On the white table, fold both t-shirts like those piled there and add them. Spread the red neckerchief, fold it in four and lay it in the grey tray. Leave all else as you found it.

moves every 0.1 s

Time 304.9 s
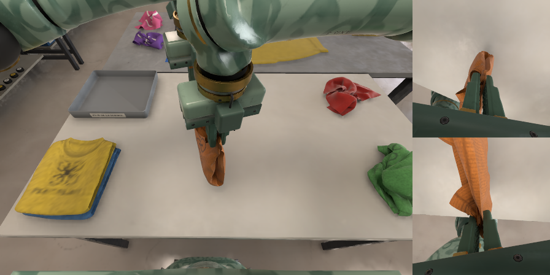C555 R504570295499600500595500530008e576518301 L494569330500600500595500531007e427524303 E500554

R511489510500489499500e511502498 L496489505500488500500
R510490510500488499500e509504499 L496491505500488500500
R509492509500488500500e509505499 L496492505500488500500
R508495509500488500500 L495495504500488500500
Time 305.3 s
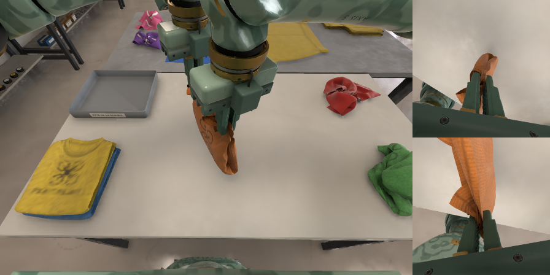C555 R508566299500600500590500544008e580519300 L492566332500600500589500545006e427520302 E500554

R507496510500488500500 L495495504500488500500
R507496510500488499500 L495496502500488500500
R507496510500488499500 L495497502500488501500
R507497511500488500500 L495497503500489501500
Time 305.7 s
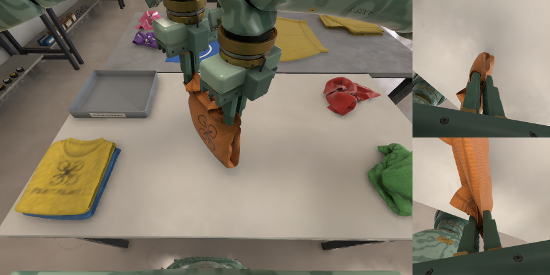C555 R511565304500600500581500559008e582521300 L490565333500600500580500560006e426517301 E500554

R506498511500488500500 L495497503500489500500
R505497512501489500500 L494497503500488500500
R505497512501489499500 L494497502500488500500
R505498512500488500500 L494497502500489500500
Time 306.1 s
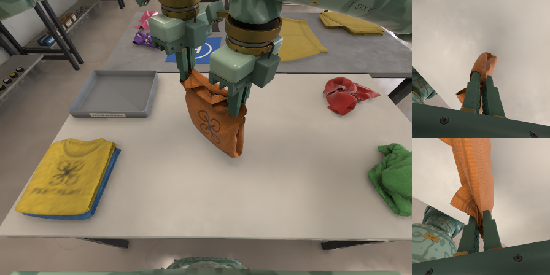C555 R514564310500600500569500573008e584523300 L488563335500600500568500573006e424515300 E500554

R504498512500488500500 L495498501500489500500
R504498512500489500500 L495499501500489500500
R503499511500489499500 L495499500500489500500
R503499511501489500500e498510502 L496499499500489500500
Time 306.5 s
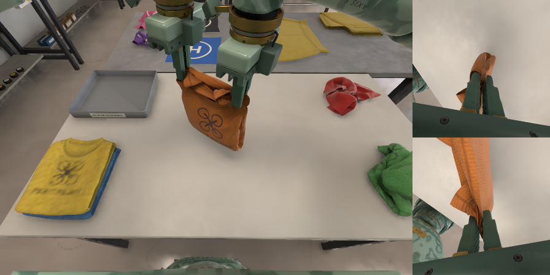C555 R515564315500600499556500583008e584526300 L485563335500600500556500583006e423514300 E500554

R502499511501489500500 L496499499500489500500
R503499510500489500500 L497499499500489500500
R502499509500489500500 L497499499500490500500
R502499510501490500500 L497499498500490500500
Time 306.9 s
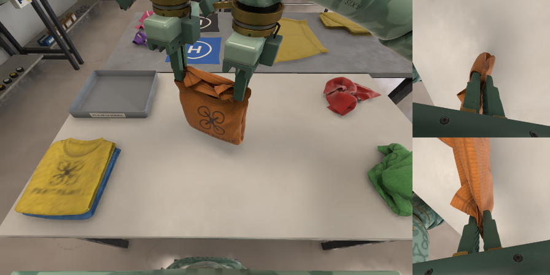C555 R516563319500600500542500591008e583529301 L484563335500600500542500591006e422512299 E500554

R501500510501490499500e499498500 L497499498500490500500
R501500510500490499500e499497500 L497499498500490500500
R501499509500490500500 L497499498500490500500
R502499509500490500500 L498500498500490500500
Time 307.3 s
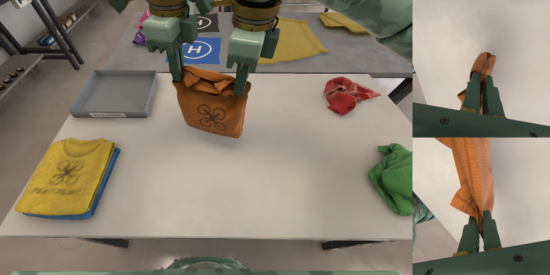C555 R517564324500600500529500596008e582529301 L483563334500600500529500596006e420511298 E500554

R502499509500491500500 L498499498500491500500
R501499508500491500500e499500500 L498499498500491500500
R500499507501491500500e499498500 L498499498500491500500
R500499507501491500500e497500501 L498499497500491500500
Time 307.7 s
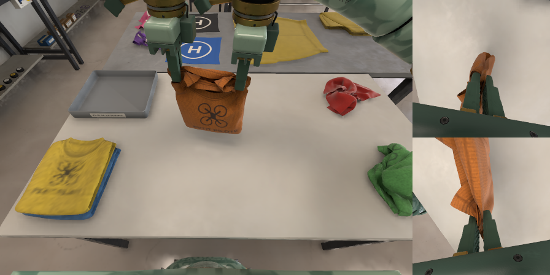C555 R517564327500600500517500599008e581529302 L482563334500600500516500599006e420509297 E500554

R500500508500491500500e497503501 L498499497500492500500
R500500508500492500500e497502501 L499499498500492500500
R500499507501492500500e497500501 L499499497500492500500
R500499507501492500500e497499501 L499500497500492500500
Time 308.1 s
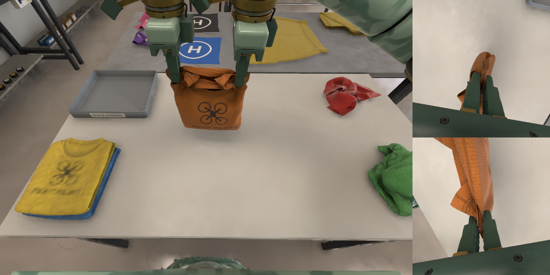C555 R517564331500600500505500600008e580530302 L481563333500600500505500600006e419508296 E500554

R500499506500493500500e496498501 L499499497500493500500
R500500504500495500500e497499501
L500499499500498500500
R500499499
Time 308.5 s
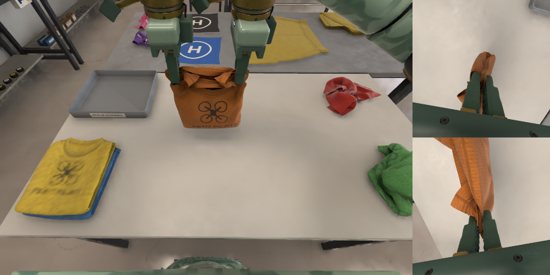C555 R517564332500600500499500600008e579530302 L481563332500600500499500600006e419507296 E500554

hold
hold
hold
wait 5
B500502500
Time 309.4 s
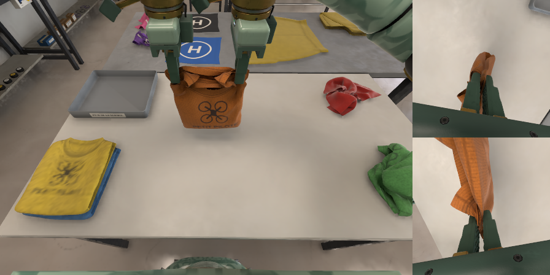C555 R517563332500600500499500600008e579530302 L481563332500600500499500600006e419507296 E500554

B499508500
B497515500
B496522500
L498499498 B495529500
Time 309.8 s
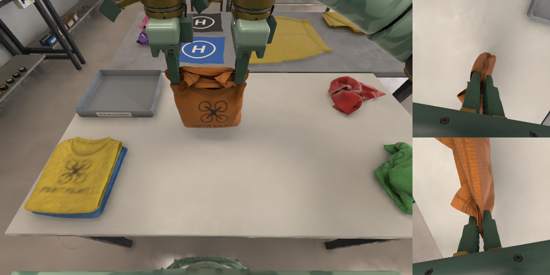C555 R517563332500600500499500600008e580530302 L481563332500600500499500600006e420507296 E500554

B494535500
B493541500
B493547500
B492551500
